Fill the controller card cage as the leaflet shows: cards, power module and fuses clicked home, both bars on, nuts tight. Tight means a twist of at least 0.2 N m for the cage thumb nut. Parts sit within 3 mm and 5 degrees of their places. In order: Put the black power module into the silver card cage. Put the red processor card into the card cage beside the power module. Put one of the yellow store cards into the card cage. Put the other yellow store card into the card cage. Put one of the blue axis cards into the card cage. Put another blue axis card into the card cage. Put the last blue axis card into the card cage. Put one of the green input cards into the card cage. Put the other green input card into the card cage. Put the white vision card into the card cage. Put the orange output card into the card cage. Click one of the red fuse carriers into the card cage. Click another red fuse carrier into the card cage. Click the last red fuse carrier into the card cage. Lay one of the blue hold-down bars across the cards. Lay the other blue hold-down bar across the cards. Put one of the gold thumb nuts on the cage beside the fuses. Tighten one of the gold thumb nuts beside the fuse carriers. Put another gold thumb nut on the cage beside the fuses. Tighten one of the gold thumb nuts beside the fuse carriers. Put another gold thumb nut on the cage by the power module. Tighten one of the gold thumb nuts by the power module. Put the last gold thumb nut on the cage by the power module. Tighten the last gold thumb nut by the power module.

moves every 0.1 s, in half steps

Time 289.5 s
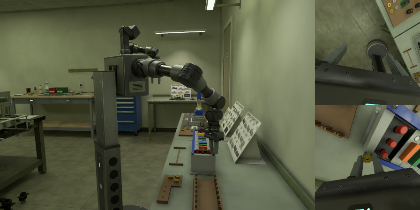C509 R580620583501600500453500588026e543509556 L497535823500600500554500416110e436452820

R500500500500536500500
R500500500500534500500
R500500500500524500500
hold
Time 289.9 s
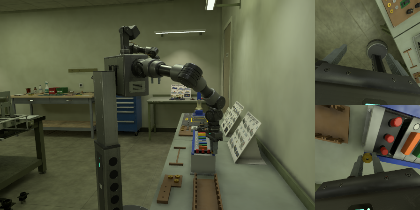C509 R580620583501600500472500596025e543509556 L497535823500600500554500416110e436452821

hold
hold
R500500500500534500500
R500500500500568500500
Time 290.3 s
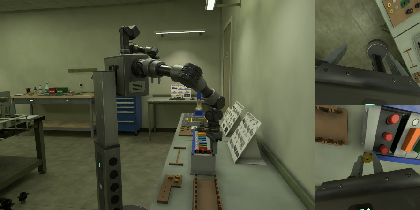C509 R580620583501600500485500599025e543509556 L497535823500600500554500416110e436452821

R498500500500588500500
R500500500500490500500
hold
hold
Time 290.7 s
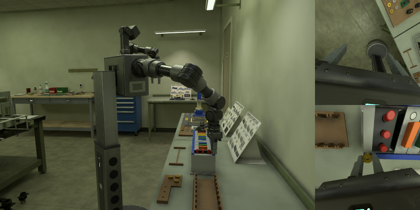C509 R580620583501600500489500599025e543510556 L497535823500600500554500416110e436452820

hold
hold
R500500500500514500500
R500500500500530500500
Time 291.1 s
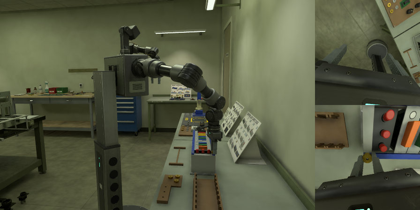C509 R580620583501600500493500600025e543510556 L497535823500600500554500416110e436452820

R500500500500540500500
R500500500500542500500
R500500500500530500500
hold
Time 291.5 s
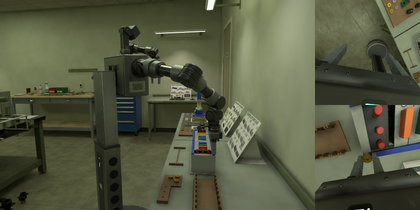C509 R580621583501600500515500599026e543510556 L497535823500600500554500416110e436452820

hold
hold
R500500500500502500514
hold
hold
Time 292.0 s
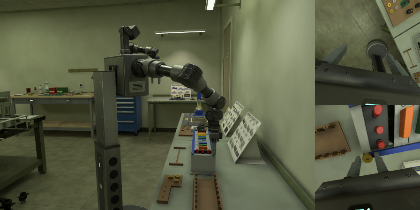C509 R580621583501600500515500599040e543510556 L497535823500600500554500416110e436452820

hold
hold
hold
R494470498500496500500
R486444495500484500500
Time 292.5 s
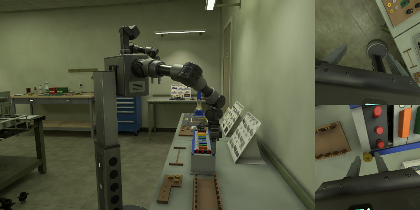C509 R580617582501600500514500599040e543508556 L497535822500600500554500416110e436452820

R465442484500454500500
R439460471500426500500
R424480462500408500500
R420492458500402502500
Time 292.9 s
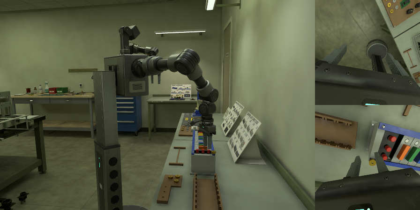C509 R568610577501600500464501593040e539493553 L497535823500600500554500416110e436452821

R422500460500402502500
R424500458500400502500
R424500458500400500500
R422498460500402500500
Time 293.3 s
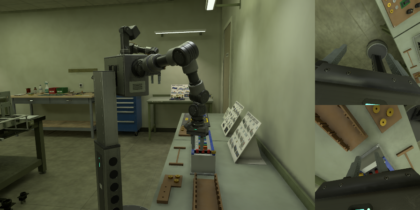C509 R553610569500600500413501549040e537483553 L497535823500600500554500416110e436452820

R420498460500402500500
R422500460500400500500
R422500458500400500500
R422502458500402502500
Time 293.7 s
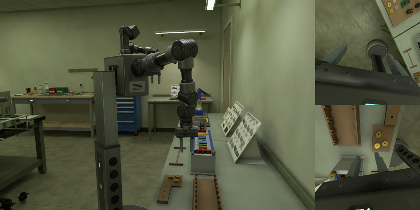C509 R537610560500600500401500484040e536478553 L497535823500600500554500416110e436452820

R424510458500404500500
R428526461500408500500
R449558472500434500500
R475590487500466500500
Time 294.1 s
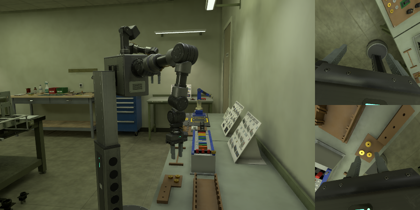C509 R525618554500600500423500436040e537484552 L496535823500600500554500416110e436452821

R492610496
R498612500
R500594500
R500570502
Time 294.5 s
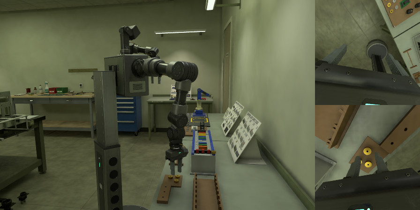C509 R525638553500600500425500434040e536505551 L497535822500600500554500416110e436452821

R500538500
hold
hold
hold
hold
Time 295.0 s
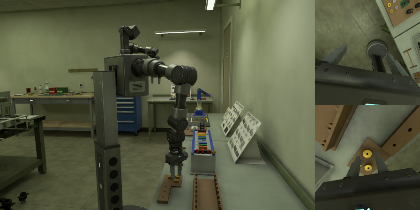C509 R525641554500600500425500434040e535510551 L497535823500600500554500416110e436452821

R502512500500506500500
R502526500500510500500
R500536502
R500534500500504500500
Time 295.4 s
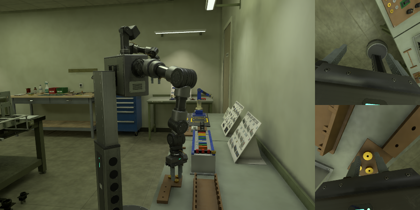C509 R525646554500600500422500438040e535514551 L497535823500600500554500416110e436452821

R500522500
hold
hold
R498500500500500500461
hold
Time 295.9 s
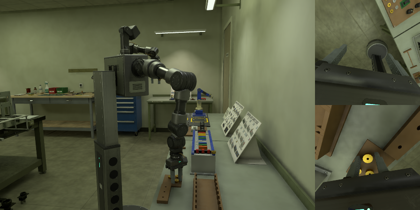C509 R525648554500600500421500438040e534516552 L497535823500600500554500416110e436452820

hold
hold
hold
hold
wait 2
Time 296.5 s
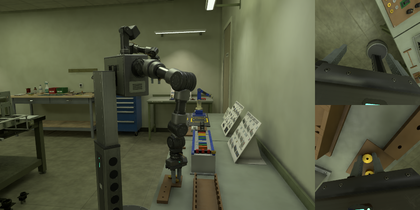C509 R525649554500600500421500438026e534517551 L497535823500600500554500416110e436452821

R500472500
R500440500
R502410500
R500396502
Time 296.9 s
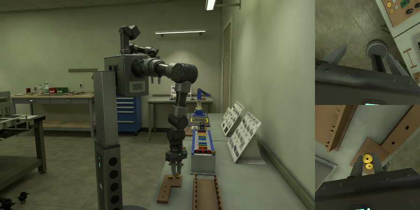C509 R525636554500600500421500438026e536507551 L497535822500600500554500416110e436452820

R500390502500498500500
R500392506500492500500e498394504
R513398517502470500500e494398508
R524412531502446500500e495408512
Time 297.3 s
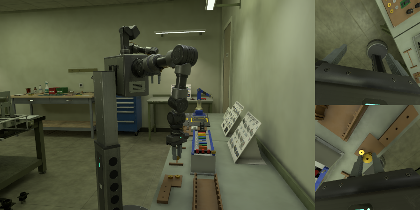C509 R527615556501600500430500428026e536485552 L497535823500600500554500416110e436452820

R534442542500424502500e505440516
R538472550500412502500e504472510
R543492554500406500500e506498506
R545500554502404500500
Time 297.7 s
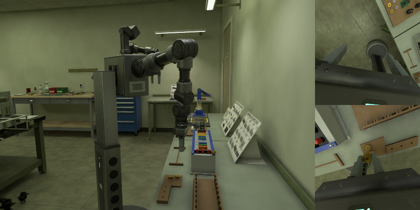C509 R534609566500600500483500401026e537478554 L497535823500600500554500416110e436452820

R543500554500404500500
R543500554500404500500
R543500554500404500500
R543500554502404500500
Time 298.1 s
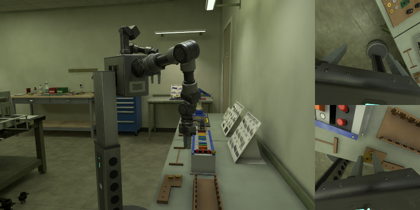C509 R543610576500600500547500412026e538480554 L497535823500600500554500416110e436452820

R543500554502404500500
R541500552500408500500
R534500544500422500500
R526498533500440500500
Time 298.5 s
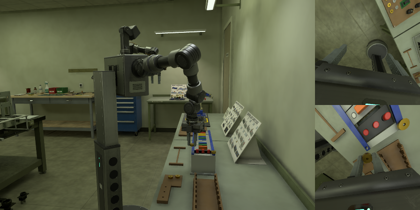C509 R550610586500600500588500453026e540486554 L497535823500600500554500416110e436452820

R513498517500466500500
R504500508
hold
hold
hold
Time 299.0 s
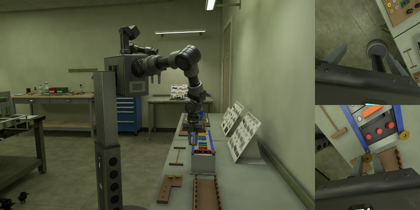C509 R551610587500600500593500462026e540488554 L497535823500600500554500416110e436452820

R500518500
R500534500
R500538498
R500528498
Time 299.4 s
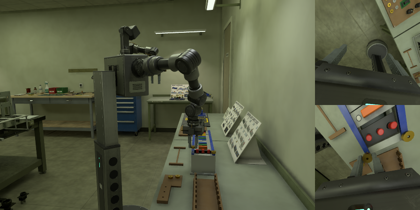C509 R551615587499600500592501462026e540493554 L497535823500600500554500416110e436452820

R500520500
R498516500
hold
hold
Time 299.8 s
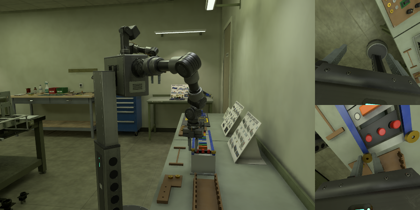C509 R551618587500600500592500462026e540497553 L497535823500600500554500416110e436452820

hold
R500506500500502500500
R500512502500510500500
R500510502500544500500
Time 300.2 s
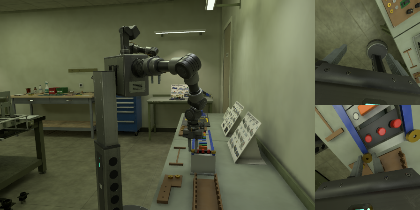C509 R551619587500600500590500457026e540498553 L497535823500600500554500416110e436452820

R500504502500584500500
R500504502500608500500
R500504502500614500500
R500504502500616500500
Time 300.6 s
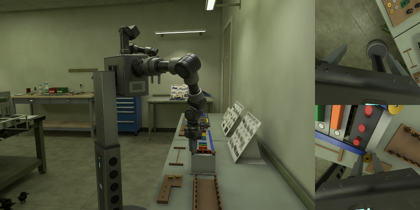C509 R551619587500600500540500408026e540498553 L497535823500600500554500416110e436452820

R500504502500618500500
R500504502500618500500
R502504502500618500500
R502504502500616500500
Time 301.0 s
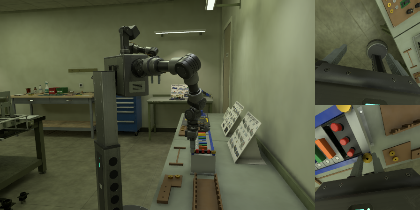C509 R551619587500600500462500407026e540498553 L497535823500600500554500416110e436452820

R502504502500616500500
R502504502500618500500
R502504502500618500500
R502504502500618500500
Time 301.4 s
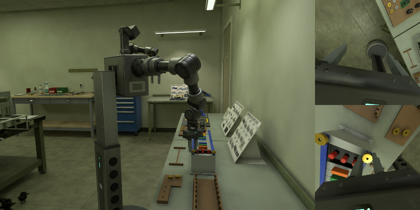C509 R551619588500600500407500462026e540498553 L497535823500600500554500416110e436452820

R502504502500618500500
R502504502500618500500
R502504502500618500500
R502504502500618500500
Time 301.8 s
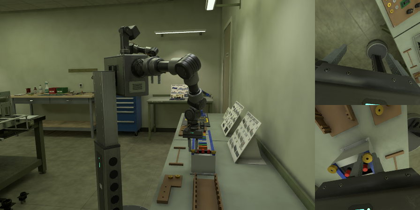C509 R551619588500600500408500540026e540499553 L497535823500600500554500416110e436452820

R502504502500618500500
R502504500500618500500
R502504500502618500500
R502504500502618500500
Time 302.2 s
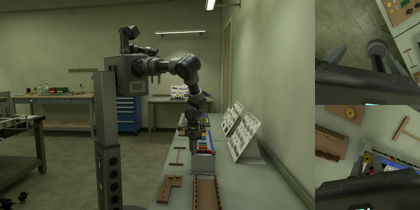C509 R552619587500600500465500594026e540499553 L497535823500600500554500416110e436452820

R502504500500616500500
R502504500500618500500
R500504500502610500500
R500504500500574500500
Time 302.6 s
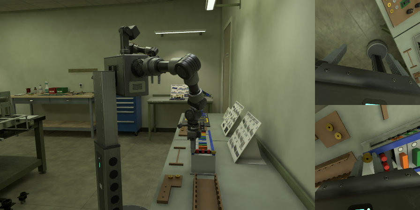C509 R552619587500600500538500592026e540499553 L496535823500600500554500416110e436452820

R500504502500532500500
hold
hold
R502502502500500500510
R500500500500494500508
